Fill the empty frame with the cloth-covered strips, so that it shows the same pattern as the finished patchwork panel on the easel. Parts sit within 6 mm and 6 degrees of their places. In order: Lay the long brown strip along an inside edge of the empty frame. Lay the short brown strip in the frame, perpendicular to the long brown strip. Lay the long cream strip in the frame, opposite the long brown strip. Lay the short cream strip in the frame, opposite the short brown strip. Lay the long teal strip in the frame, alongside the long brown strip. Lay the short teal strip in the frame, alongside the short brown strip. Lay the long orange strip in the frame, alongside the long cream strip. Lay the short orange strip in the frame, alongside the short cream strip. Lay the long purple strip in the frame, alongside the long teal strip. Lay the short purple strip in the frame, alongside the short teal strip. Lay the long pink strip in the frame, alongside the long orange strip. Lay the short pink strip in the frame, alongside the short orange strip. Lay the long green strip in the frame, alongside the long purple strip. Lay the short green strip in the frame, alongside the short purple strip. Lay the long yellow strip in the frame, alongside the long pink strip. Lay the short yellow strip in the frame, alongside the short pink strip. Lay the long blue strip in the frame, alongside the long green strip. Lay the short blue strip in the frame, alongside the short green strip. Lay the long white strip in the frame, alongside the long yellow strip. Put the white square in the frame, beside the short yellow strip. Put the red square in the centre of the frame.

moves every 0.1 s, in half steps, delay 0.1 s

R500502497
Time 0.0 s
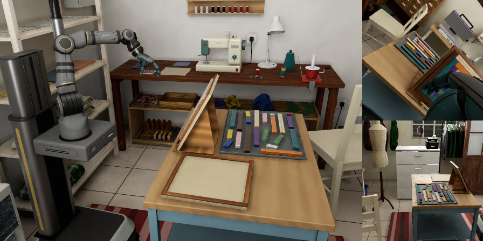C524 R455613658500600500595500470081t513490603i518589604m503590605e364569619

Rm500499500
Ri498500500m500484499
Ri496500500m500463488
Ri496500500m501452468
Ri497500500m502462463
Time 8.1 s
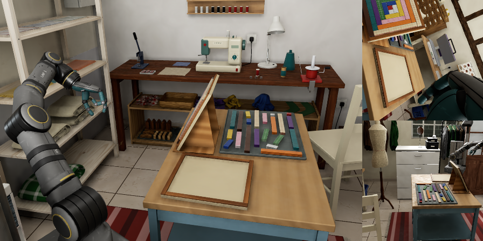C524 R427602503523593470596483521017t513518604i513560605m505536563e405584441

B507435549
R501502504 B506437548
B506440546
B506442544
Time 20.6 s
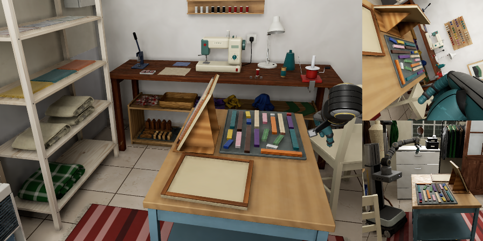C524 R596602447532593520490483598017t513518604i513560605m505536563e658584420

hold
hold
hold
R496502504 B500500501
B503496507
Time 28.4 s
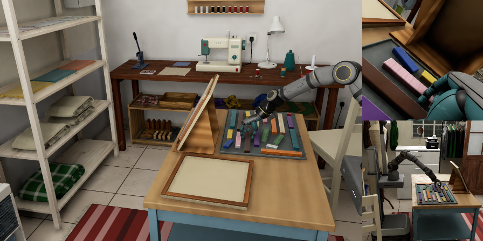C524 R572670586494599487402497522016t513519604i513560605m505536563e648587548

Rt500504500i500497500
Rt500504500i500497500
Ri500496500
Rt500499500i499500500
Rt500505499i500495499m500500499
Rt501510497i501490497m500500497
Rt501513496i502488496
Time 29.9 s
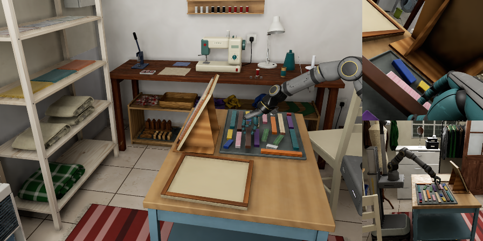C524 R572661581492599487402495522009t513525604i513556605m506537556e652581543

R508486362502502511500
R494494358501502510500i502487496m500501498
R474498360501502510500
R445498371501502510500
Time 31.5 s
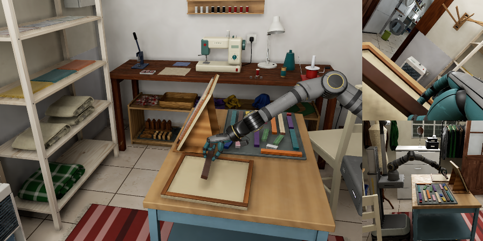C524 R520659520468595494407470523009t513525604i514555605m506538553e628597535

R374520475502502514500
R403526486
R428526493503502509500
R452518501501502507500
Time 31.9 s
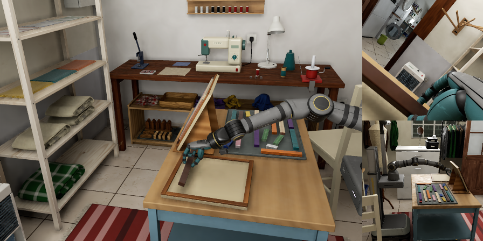C524 R501663515463593495409465523009t513525604i514555605m506538553e615618523

hold
hold
hold
hold
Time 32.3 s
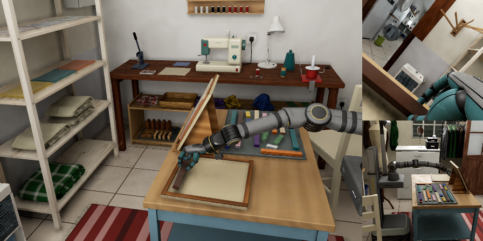C524 R499664515461592496410463524009t513525604i514555605m506538553e614621521

hold
R477502502497506500500
R477506502493510501500
R479510501492510500500
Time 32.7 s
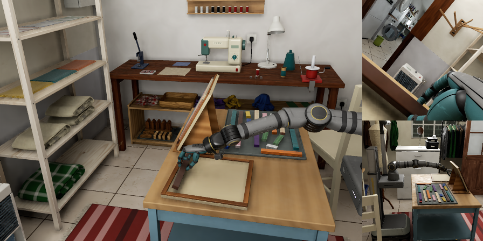C524 R499665515460592496411463526009t513525604i514555605m506538553e614621520

R479512503494506500500
R480510505
R481508506
R480508505504500499500
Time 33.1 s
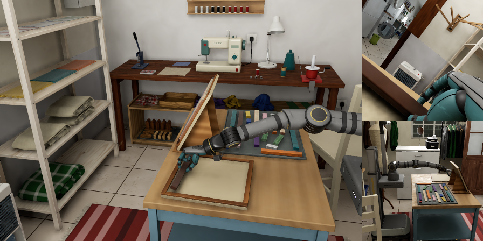C524 R498666515460591494412463530009t513525604i514555605m506538553e614622520

R479510503506500497500t502510497i501491497
R479508501t500503499i500497499
Rt500499500i500501500
Ri500501500
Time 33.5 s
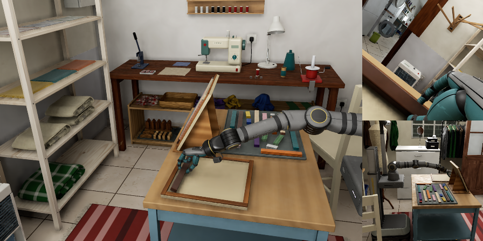C524 R499668515461592497412463529010t513524604i514556605m506538553e614623519

Rt500498500i500502500
Rt500498500i500502500
Rt500497500i500502500
Rt500497500m500499503
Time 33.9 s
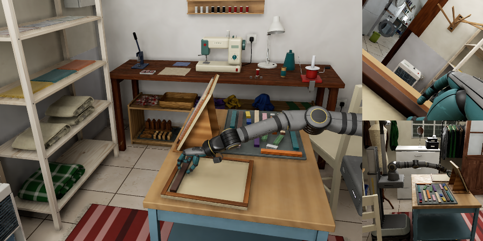C524 R499668515461592497412463529014t513522604i514558605m506538553e614623519

Rt500497500m500499506
R477498502i499501500m500499506
R474494502500500503500m500500505
R467492506505500517500m500500503
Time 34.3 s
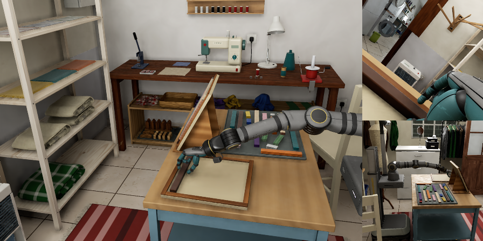C524 R498667515461592497412463529016t513519604i513560605m506536559e613623519

R459494508507500529500m500500503
R459498508507498529500
R460500507505498520500
R466502504502498511500
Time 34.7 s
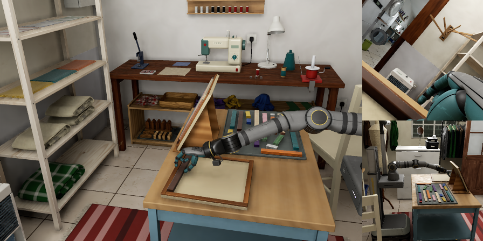C524 R496666516449586500417451527017t513518604i513560605m506536562e613622518

hold
hold
hold
Rt500502500
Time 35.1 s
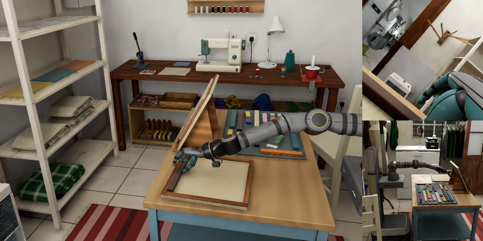C524 R494666517446584501419447526019t513517604i513560605m506536562e613623518

hold
R482502501
R489502500t500503500
R494492500500502497500
R497476503
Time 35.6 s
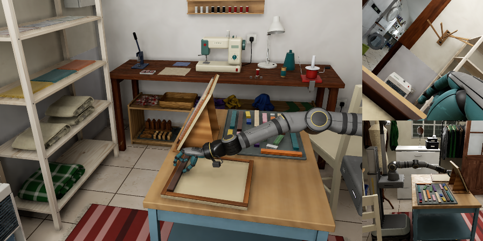C524 R495666516446584501419448526017t513519605i513560605m506536562e613623518

R509464513500502494500t500501500
R533460532503500489500t500499500
R562466555505500485500e561372572
R588478571508502482500e578366578
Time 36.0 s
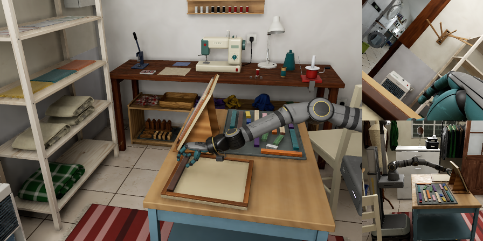C524 R500660519448586502418450526016t513519605i513560605m506536562e615615521

R603488582509502481500
R613494584511502479500
R616500586511502479500
R617502588511502479500
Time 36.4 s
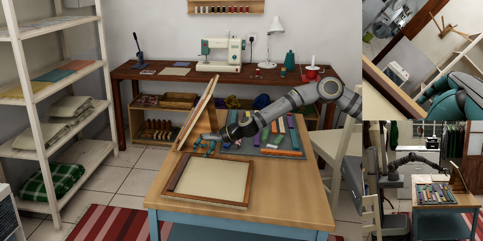C524 R517658531457590507413456524017t513519605i513560605m506536562e625598532

R616504589511502479500
R611502593511500479500
R607502597509502481500
R598500603509502481500
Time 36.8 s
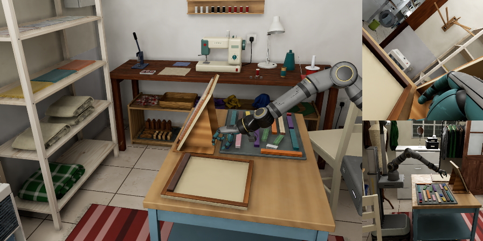C524 R537658545466593513409464522017t513519605i513560605m506536562e638586536

R591502610511502482500
R583500616512502481500
R575500625512502481500
R566500630511502482500
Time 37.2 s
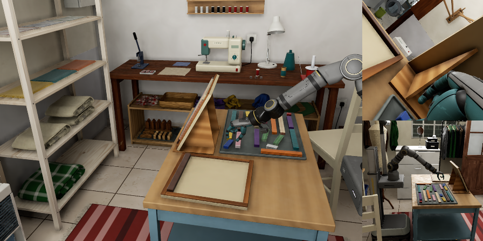C524 R553658563475595520407471521017t513519605i513560605m506536562e647579537

R554500635511502482500
R546500640511502482500
R534500643512502481500
R526502645512502481500e491510508
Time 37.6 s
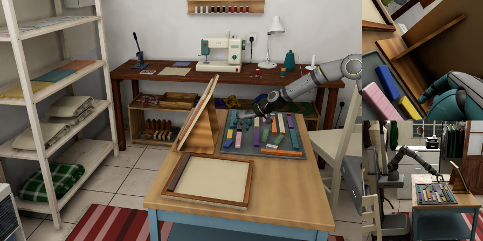C524 R563658584485595526404480520017t513519605i513560605m506536562e649578537

R518502649512502481500
R514504651512502483500
R511504650512502483500
R510508652513502482500
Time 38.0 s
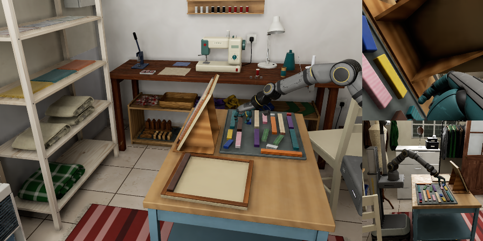C524 R568658608495595532403489520017t513519605i513560605m506536562e643584540

R507514643513502485500
R504520630512502486500
R502524605510502490500
R500528576509502492500
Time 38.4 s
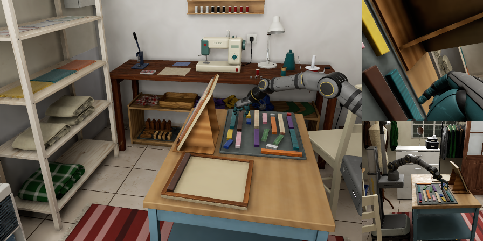C524 R570660630504593538402496520017t513519605i513560605m506536562e637599549

R495526548
hold
hold
hold
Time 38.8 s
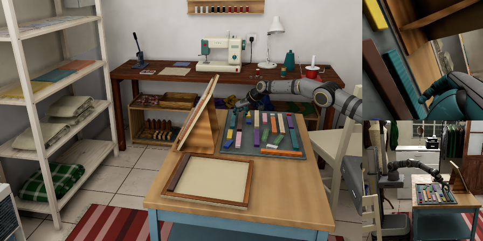C524 R571664636507591540402498521017t513519605i513560605m506536562e636610554

hold
hold
R495514510
R500524511499498501500
R500532511
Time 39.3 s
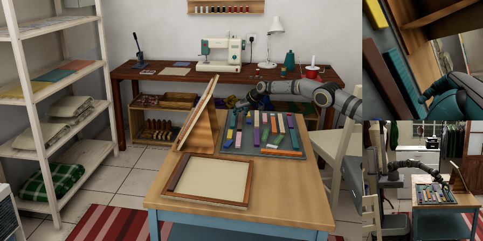C524 R572665637507591541402498521017t513519605i513560605m506536562e636611554

R498532510
R495530507
R495524510
R494516508
